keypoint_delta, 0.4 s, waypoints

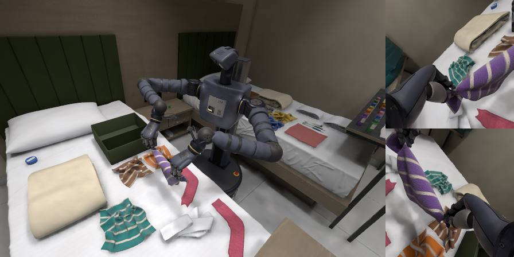R -175 655 766, 0 100 -1, -45 0 -89, 0, tips 15 42 125, 22 52 126, 5 49 126, -12 47 122, -28 49 109. L -27 625 557, -7 100 -5, 88 9 47, 0, tips 14 -37 125, 22 -50 126, 3 -48 126, -12 -47 121, -28 -49 109. Base. Camera 1437, 4 56 83, 100 -7 0

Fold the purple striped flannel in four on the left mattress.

R496489505501501502500501502t506543475i496476488m500487492r500501500l500501500 L500500502502500499502500499t507456475i497525487m503513493r500500500l500500500 B500500500
